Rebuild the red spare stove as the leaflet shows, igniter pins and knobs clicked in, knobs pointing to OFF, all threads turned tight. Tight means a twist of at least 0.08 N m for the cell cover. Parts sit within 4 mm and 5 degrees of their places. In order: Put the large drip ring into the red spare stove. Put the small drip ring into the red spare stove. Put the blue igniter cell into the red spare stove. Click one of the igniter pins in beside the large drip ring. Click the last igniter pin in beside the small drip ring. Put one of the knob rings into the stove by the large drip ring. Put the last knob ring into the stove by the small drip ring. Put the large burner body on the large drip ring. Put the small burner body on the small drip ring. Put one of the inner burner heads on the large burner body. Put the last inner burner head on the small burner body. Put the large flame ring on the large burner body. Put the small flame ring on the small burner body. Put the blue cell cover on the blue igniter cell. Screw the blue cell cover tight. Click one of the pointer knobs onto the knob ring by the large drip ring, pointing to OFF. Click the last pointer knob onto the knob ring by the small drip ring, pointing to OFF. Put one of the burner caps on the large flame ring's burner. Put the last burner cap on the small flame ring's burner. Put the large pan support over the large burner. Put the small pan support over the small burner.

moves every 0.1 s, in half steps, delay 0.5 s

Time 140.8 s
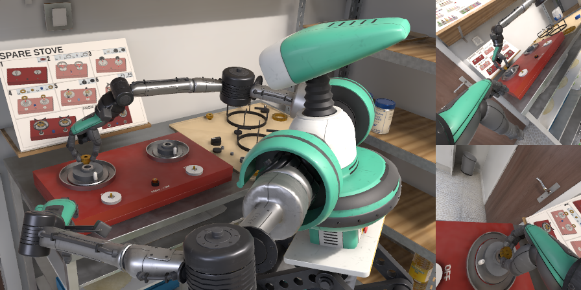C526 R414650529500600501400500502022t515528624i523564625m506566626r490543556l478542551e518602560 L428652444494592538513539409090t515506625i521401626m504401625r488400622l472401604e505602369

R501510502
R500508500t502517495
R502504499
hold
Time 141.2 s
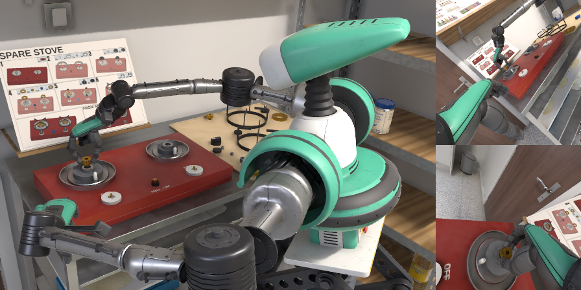C526 R415652529499600502400499502022t515528624i523564625m506566626r490543556l478542551e518603560 L428652444494592538513539409090t515506625i521401626m504401625r488400622l472401604e505602369

R500504500
hold
hold
R499502498505500496500
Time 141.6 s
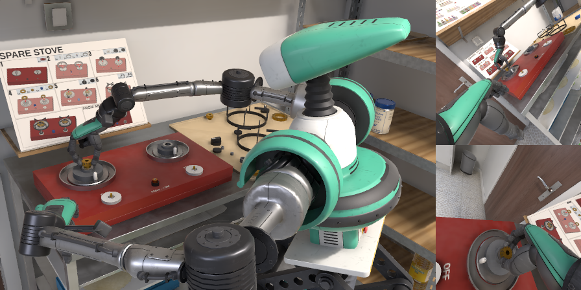C526 R415654529499600502400499502022t515528624i523564625m506566625r490543556l478542551e518604560 L428652444494592538513539409090t515506625i521401626m504401625r488400622l472401604e505601369

R499500496509500495500
R501500497507500496500
R503502501504500499500
hold
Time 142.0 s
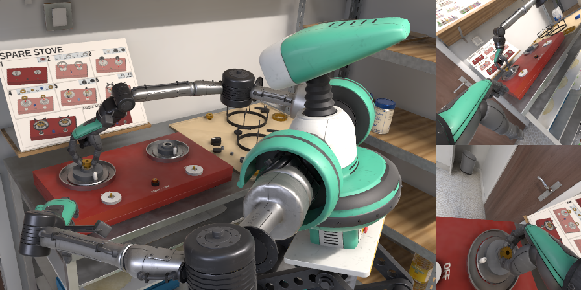C526 R415654529499600502400499502022t515528624i523564625m506566625r490543556l478542551e518604560 L428652444494592538513539409090t515506625i521401626m504401625r488400622l472401604e505602369

hold
R500502500
hold
R499504498
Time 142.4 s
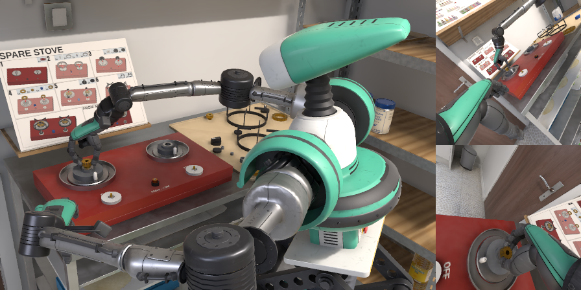C526 R415653529502600507400501502022t515528624i523564625m506566625r490543556l478542551e517603558 L428652444494592539513539409090t515506625i521401626m504401625r488400622l472401604e505602369

R499506498
hold
hold
R499498498e499492498
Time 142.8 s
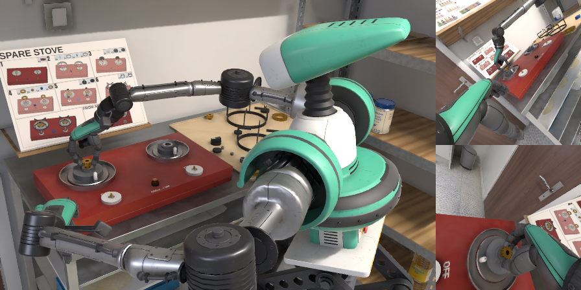C526 R415654529501600507400501502022t515528624i523564625m506566625r490543556l478542551e517603558 L428652444494592538513539409090t515506625i521401626m504401625r488400622l472401604e505602369

R499492498
R500488500
R500484500
R502490499
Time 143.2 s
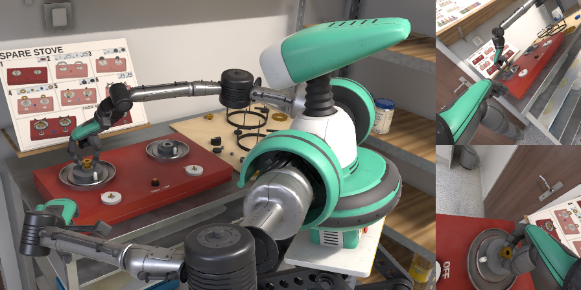C526 R415654529501600507400501502022t515528624i523564625m506566625r490543556l478542551e517603558 L428652444494592538513539409090t515506625i521401626m504401625r488400622l472401604e505601369

R502498499
hold
hold
R500500500
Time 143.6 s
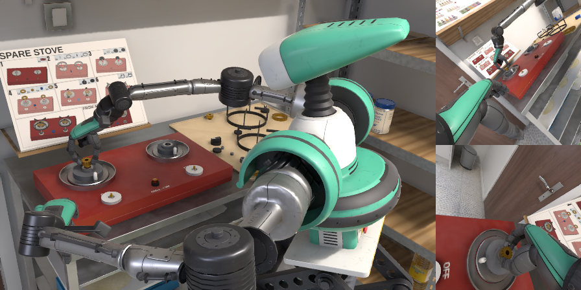C526 R415652529502600507400501502022t515528624i523564625m506566625r490543556l478542551e517602557 L428652444494592538513539409090t515506625i521401626m504401625r488400622l472401604e505602369

hold
hold
R501502502
R501504502498500501500
R503506501
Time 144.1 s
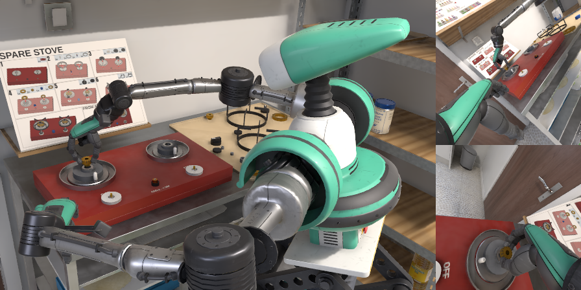C526 R415652529501600507400501502022t515528624i523564625m506566625r490543556l478542551e517602557 L428652444494592538513539409090t515506625i521401626m504401625r488400622l472401604e505602369

R502506499
R500508500
R500508500
hold
R501500502
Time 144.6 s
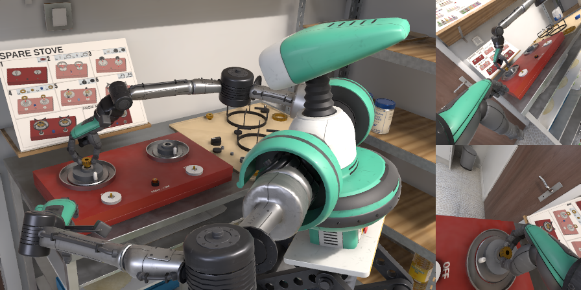C526 R415653529501600506400501502022t515528624i523564625m506566625r490543556l478542551e517602558 L428652444494592538513539409090t515506625i521401626m504401625r488400622l472401604e505602369

hold
Ri499492498m500491496
hold
R500502500
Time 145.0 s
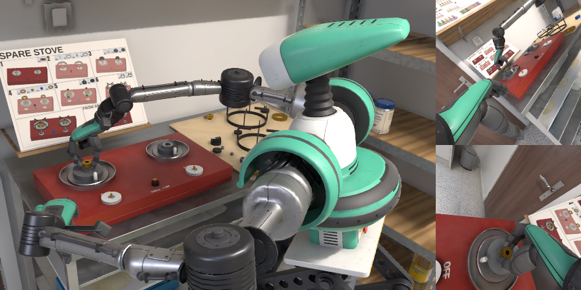C526 R415654529501600506400501502022t515528624i523564625m506566625r490543556l478542551e517603558 L428652444494592538513539409090t515506625i521401626m504401625r488400622l472401604e505602369

R500506500t501513497i499494499m500493498
Rt500505499i500498499m500498499
R502502499t500499500i500501500m500501500
Rt500499500m500501500
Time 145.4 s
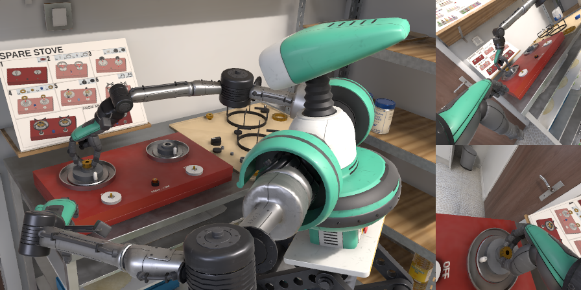C526 R415654529501600506400501502022t515528624i524564625m506566625r490543556l478542551e517603558 L428652444494592538513539409090t515506625i521401626m504401625r488400622l472401604e505602369

Rt500499500i500502500m500502500
Rt500498500i500503500m500502500
Rt500495500i500507500m500505500r500499501l500499501
Rt500494500i500509500m500506500r500499502l500500503
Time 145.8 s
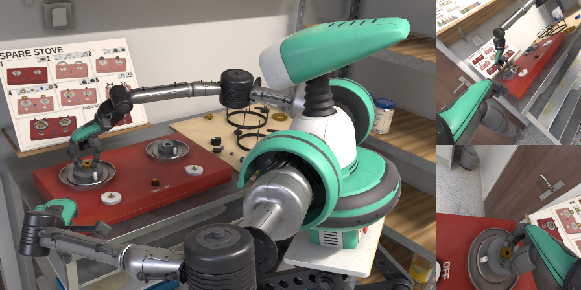C526 R415655529501600506400501502023t515527625i524565625m506566625r490543556l478542551e517604558 L428652444494592538513539409090t515506625i521401626m504401625r488400622l472401604e505602369

Ri500506500r500498506l501498505
Ri500502500r500499504l500499503
R500494500r501497504l501498504
R503476503500502500500r501498503
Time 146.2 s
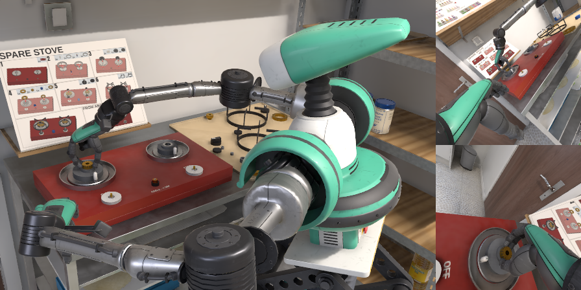C526 R415655529501600506400501502028t515525625i524567625m506569625r490543556l478542551e517604558 L428652444494592538513539409090t515506625i521401626m504401625r488400622l472401604e505602369

R512460511500504500500r500499503l501499503
R532458531500506500500
R552466552498508501500r500501501e540470575
R564482569498510501500r500501501l500500501e553476588
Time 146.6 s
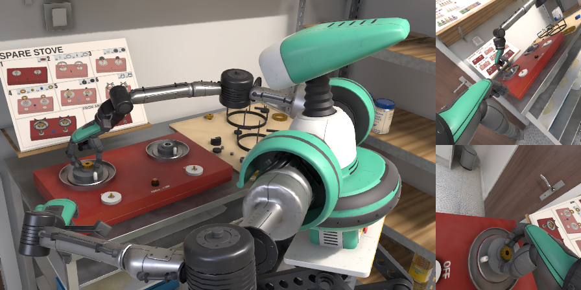C526 R415655529501600506400501502039t515520625i524574625m506574625r490541561l478540556e517604558 L428652444494592538513539409090t515506625i521401626m504401625r488400622l472401604e505602369

R573494577498510501500r500501501e559484588
R575502578499510498500e566490581
R575504578499510498500r500500501e569496574
R575508578499510498500e574500568
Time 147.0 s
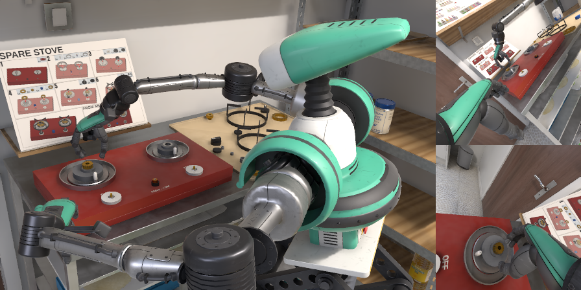C526 R419648534501600506400501506040t515519625i524574625m506574625r490539564l479539559e520600563 L428652444494592539513539409090t515506625i521401626m504401625r488400622l472401604e505602369

R576508580497512499500e576502561
R576506580497512499500e580504555
R576506580499510498500e582506548
R575508578499510498500e584506541
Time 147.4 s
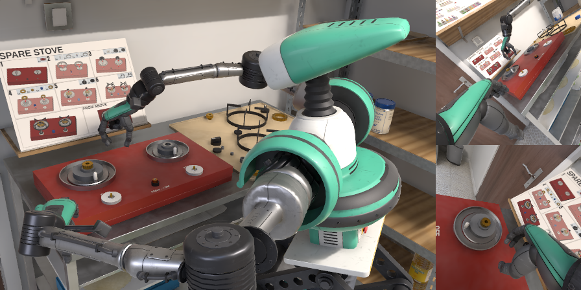C526 R435647550501600505401500514040t515519625i524574625m506574625r490540565l479539560e533596582 L428652444494592539513539409090t515506625i521401626m504401625r488400622l472401604e505602369

R575508578499510498500
R574506581499510498500
R572508581499512498500
R570506582500512500500
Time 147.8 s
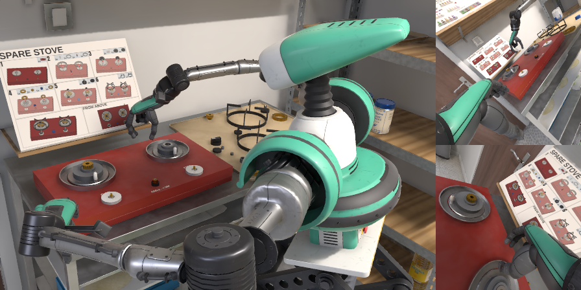C526 R451648567501600504402500522040t515519625i524574625m506574625r490540566l479539560e550596596 L428652444494592539513539409090t515506625i521401626m504401625r488400622l472401604e505602369

R569506584500510500500
R567506585497510499500
R563506586497512499500e572508501
R558506590500512500500e566506496
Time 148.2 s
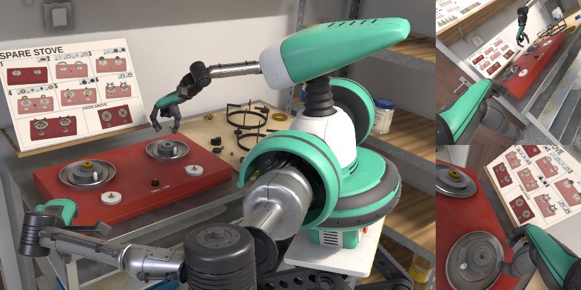C526 R467650584501600503404500530040t515519625i524574625m506574625r490540566l479539560e568599604 L428652444494592539513539409090t515506625i521401626m504401625r488400622l472401604e505602369

R555504593500510500500
R551504595500510500500
R547508596500512500500
R540506600500512500500
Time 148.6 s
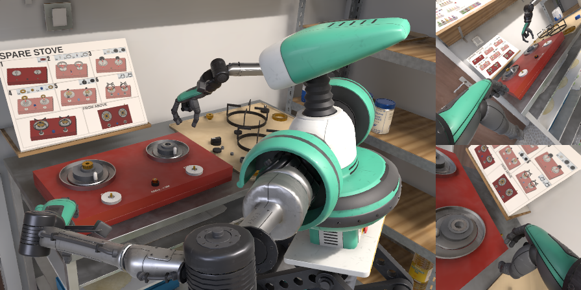C526 R482652603501600502407500537040t515519625i524574625m506574625r490540566l479539560e587603607 L428652444494592539513539409090t515506625i521401626m504401625r488400622l472401604e505602369

R530504602500510500500
R520506603500510500500
R513506606500512500500
R504508606501512502500
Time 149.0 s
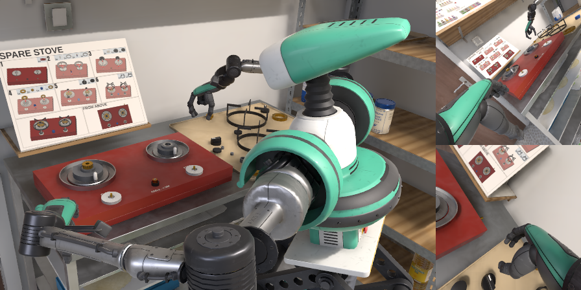C526 R494653623501600502411500545040t515519625i524574625m506574625r490540566l479539560e599605606 L428652444494592539513539409090t515506625i521401626m504401625r488400622l472401604e505602369

R500512606501510502500e450492509
R499522602501510502500
R499528596501512502500
R498542575500510500500
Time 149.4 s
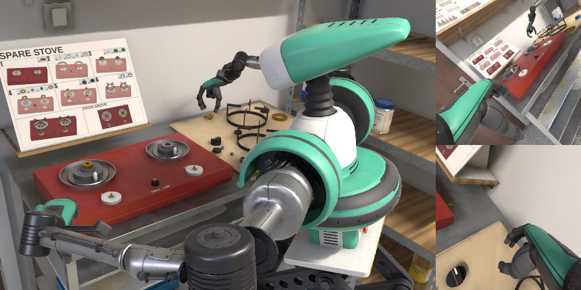C526 R500654646501600501415501552040t515519625i524574625m506574625r490540566l479539560e601606606 L428652444494592538513539409090t515506625i521401626m504401625r488400622l472401604e505602369

R498550551502508499500
R498546526
R499534509503502501500
R499518503
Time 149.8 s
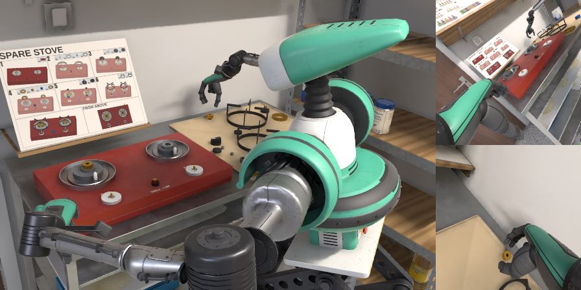C526 R500658669500600499419501559040t515519625i524574625m506574625r490540566l479539560e591605607 L428652444494592538513539409090t515506625i521401626m504401625r488400622l472401604e505602369

hold
hold
hold
R502514499500502500500
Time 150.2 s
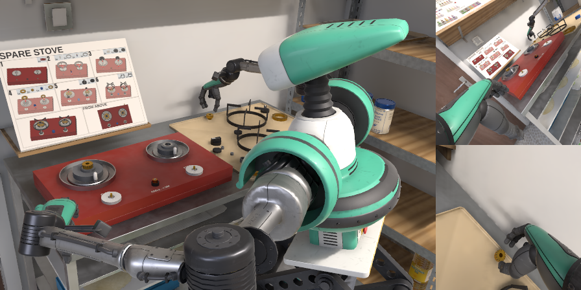C526 R500668678500600500422501562040t515519625i524574625m506574625r490540566l479539560e580609607 L428652444494592538513539409090t515506625i521401626m504401625r488400622l472401604e505602369

R503528501
R503530501
R500522500
R500512500
R500502500
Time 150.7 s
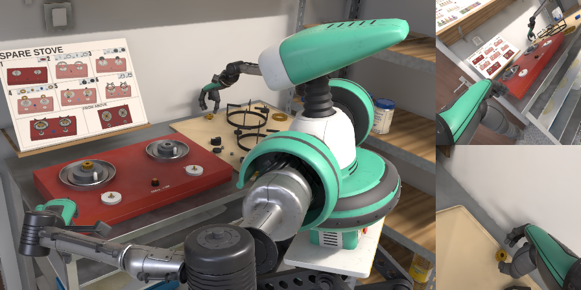C526 R500669678500600500422500563040t515519625i524574625m506574625r490540566l479539560e580610607 L428652444494592538513539409090t515506625i521401626m504401625r488400622l472401604e505602369

hold
Rt500504500i500498501m500497500
Rt500506500i500496501m500495500
Rt500506500i500495500m500495500
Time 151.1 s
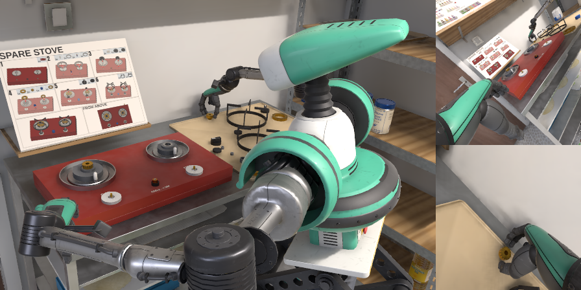C526 R500675679500600500422500563040t515519625i524574625m506574625r490540566l479539560e579612607 L428652444494592538513539409090t515506625i521401626m504401625r488400622l472401604e505602369

Rt500505500i500493500m500495500
Rt500505500i500493500m500495500
Rt499500500i500494500m500495500
Ri500493500m500499500
Rt500506499i499496499m500498499
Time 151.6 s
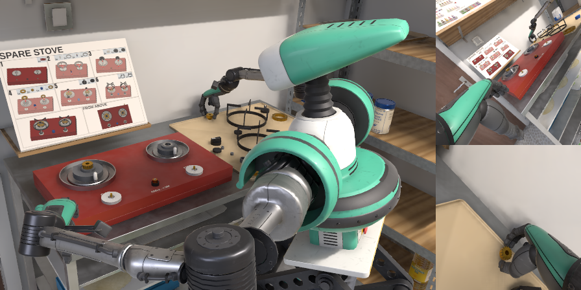C526 R500675679500600500423500563035t515523625i524573626m506572625r490540566l479539560e579612607 L428652444494592538513539409090t515506625i521401626m504401625r488400622l472401604e505602369

Rt501514496i499496498m500496498r500501498l500501498
Rt502519494i499494497m500493497r500500497l501500497
R500498500t502514496i499494498m500495498r500500497l501501497
R500486500m500494498r500500497l501501497
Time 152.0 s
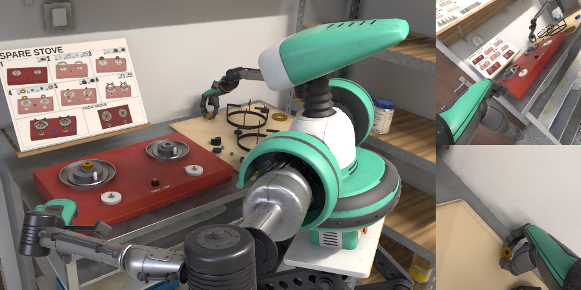C526 R500675679500600500423500563025t515526625i524565626m506566626r490540566l479539560e579612607 L428652444494592538513539409090t515506625i521401626m504401625r488400622l472401604e505602369

R500472500r500500497
R500464500i499493498r500500497l500500498
R500464500t501513497m499493498r500500497l500500498
R499476498i499492498l500500498
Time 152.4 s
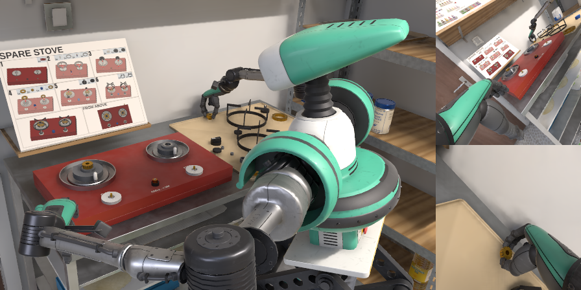C526 R500676679500600500423500563022t515528624i524564626m506566625r490540564l479539558e579612607 L428652444494592538513539409090t515506625i521401626m504401625r488400622l472401604e505602369

Rt501514497r500501497l500501498
Rt501515496m500493497l500501498
hold
R499496498r499501499l500501499
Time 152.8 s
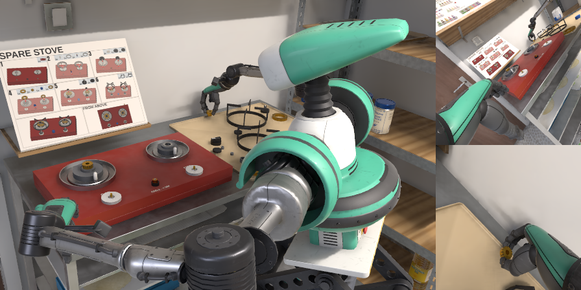C526 R500671679500600500423500563022t516528624i524564626m507566625r490540561l479540555e580610607 L428652444494592538513539409090t515506625i521401626m504401625r488400622l472401604e505602369

R499480490500498500500t501516495
R494462477r499501499e517478501
R485454450500496500500i498492497m500492497r500502499
R477458427500494500500t501516495i498491497
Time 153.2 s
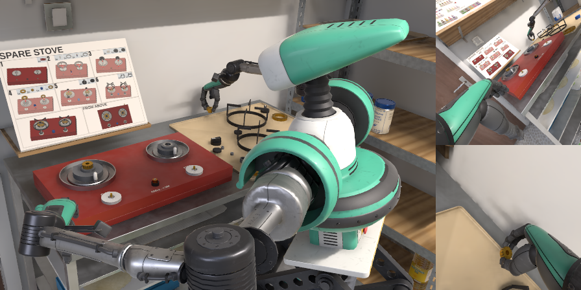C526 R500668678500600500423500563022t516528624i524564626m506566625r491541557l479541552e580610607 L428652444494592538513539409090t515506625i521401626m504401625r488400622l472401604e505602369

R474468412500492500500t502517495
R469472403500492500500
R468476399500494500500
R469478396500494500500
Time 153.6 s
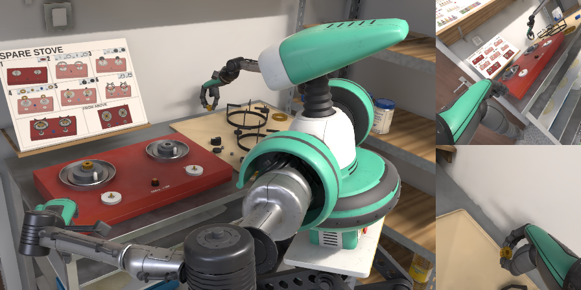C526 R499664676500600500422500563022t515528624i524564626m506566625r490542556l478542551e582607607 L428652444494592538513539409090t515506625i521401626m504401625r488400622l472401604e505602369

R469478396499492498500e502488499
R470480398499492498500e496486499
R468480399500492500500e487490500
R468480399498492501500e485492501
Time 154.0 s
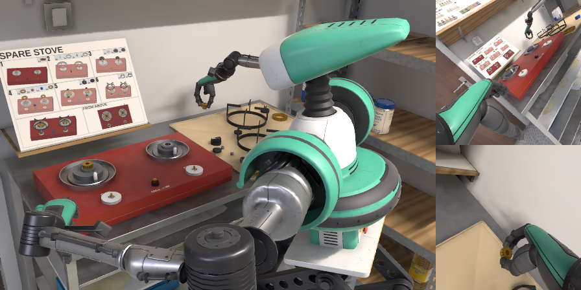C526 R494657658500600501419499559022t515528624i524564625m507566625r490543556l478542551e590605607 L428652444494592538513539409090t515506625i521401626m504401625r488400622l472401604e505602369

R467478397498492501500e475490500
R469480396499492498500e470488500
R469480396500492500500e468482498
R469480396500494500500
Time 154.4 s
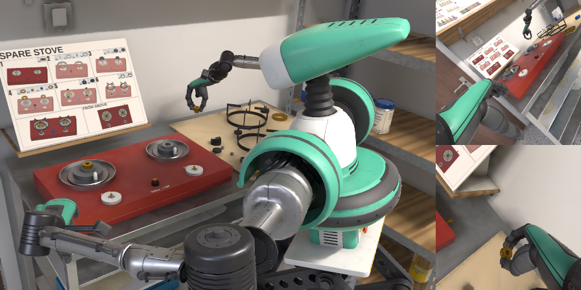C526 R487652635500600502416499554022t515528624i524564625m507566625r490543556l478542551e591603607 L428652444494592538513539409090t515506625i521401626m504401625r488400622l472401604e505602369

R469480396500494500500
R470482398500492500500
R470488398500492500500
R470494400500492500500e442478486
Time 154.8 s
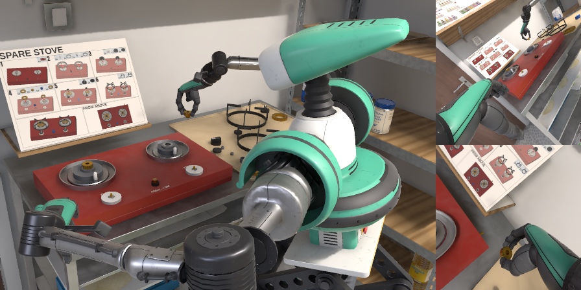C526 R480648613500600502413499550022t515528624i524564625m507566625r490543556l478542551e587601607 L428652444494592538513539409090t515506625i521401626m504401625r488400622l472401604e505602369

R475508415500494500500
R483524436500496500500
R490534465
R496532489500498500500
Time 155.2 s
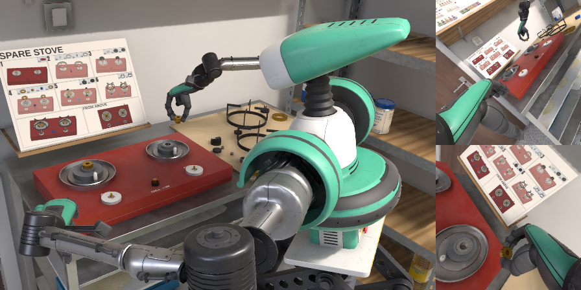C526 R473644590499600503411498545022t515528624i524564625m507566625r490543556l478542551e577597606 L428652444494592538513539409090t515506625i521401626m504401625r488400622l472401604e505602369

R501520497
R502506499
hold
hold
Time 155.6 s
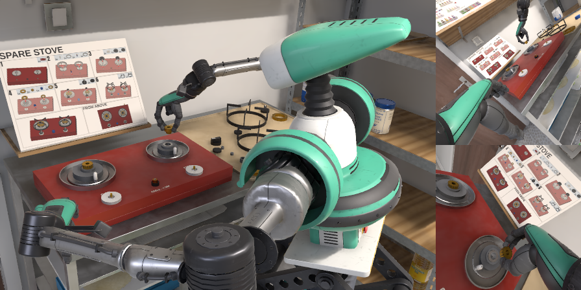C526 R468646572499600503409498541022t515528624i524564625m507566625r490543556l478542551e566595603 L428652444494592538513539409090t515506625i521401626m504401625r488400622l472401604e505601369

R501502504
R502506506
R503508503
R503508501
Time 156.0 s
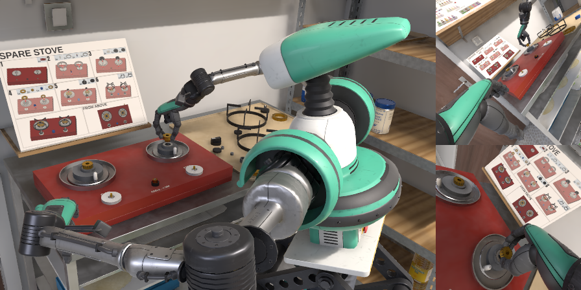C526 R467650570499600503408498540022t515528624i524564625m507566625r490543556l478542551e564596603 L428652444494592538513539409090t515506625i521401626m504401625r488400622l472401604e505601369

R500508500
R500508500
R500510500
R500510500
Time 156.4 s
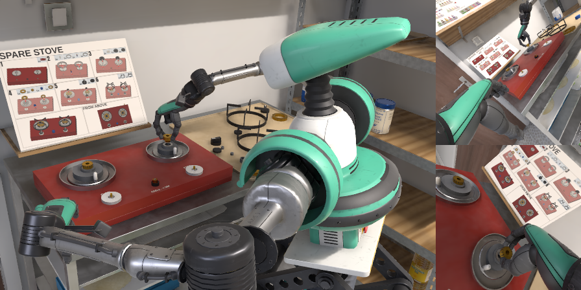C526 R468651571499600503408498540022t515528624i524564625m507566625r490543556l478542551e565597603 L428652444494592538513539409090t515506625i521401626m504401625r488400622l472401604e505601369

hold
hold
hold
R501500504492500501500
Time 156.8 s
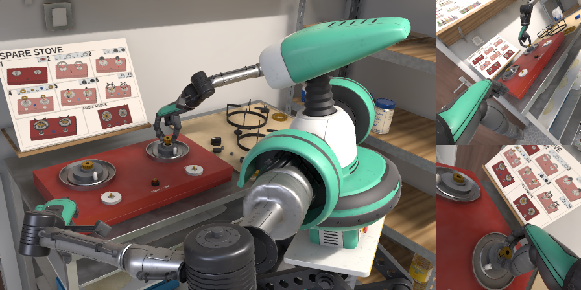C526 R468653571499600503408498540022t515528624i524564625m507566625r490543556l478542551e565598603 L428652444494592538513539409090t515506625i521401626m504401625r488400622l472401604e505601369

R501500504485500501500
R501498502
R501498497
hold
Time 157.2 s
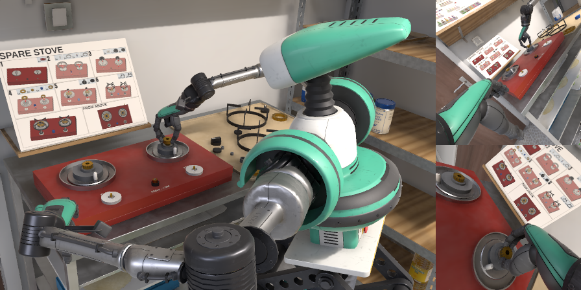C526 R467654571499600503408498540022t516528624i524564625m507566625r490543556l478542551e565598603 L428652444494592539513539409090t515506625i521401626m504401625r488400622l472401604e505601369

hold
hold
R501500502
R501502502
